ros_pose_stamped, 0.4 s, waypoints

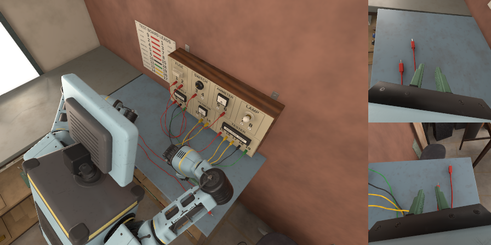R 441 -219 95, 17 -68 -71, -97 -24 -1, 28. L 460 368 90, 27 62 -73, 93 -35 5, 28. Base. Camera 113 -419 1099, 44 40 -81, 68 -74 0
right_pose: {position: {x: 0.4406, y: -0.2188, z: 0.0946}, orientation: {x: 0.727, y: -0.573, z: 0.300, w: 0.232}}
right_gripper: {position: 0.0278}
left_pose: {position: {x: 0.4603, y: 0.3683, z: 0.0897}, orientation: {x: -0.761, y: -0.536, z: -0.312, w: 0.188}}
left_gripper: {position: 0.0278}
base: {forward: 0.0000, left: 0.0000, turn_left: 0.000}

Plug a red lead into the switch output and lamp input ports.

right_pose: {position: {x: 0.4196, y: -0.2380, z: 0.0664}, orientation: {x: 0.649, y: -0.659, z: 0.271, w: 0.267}}
left_pose: {position: {x: 0.4357, y: 0.4664, z: 0.0705}, orientation: {x: -0.684, y: -0.622, z: -0.287, w: 0.252}}
base: {forward: 0.0001, left: 0.0000, turn_left: 0.000}
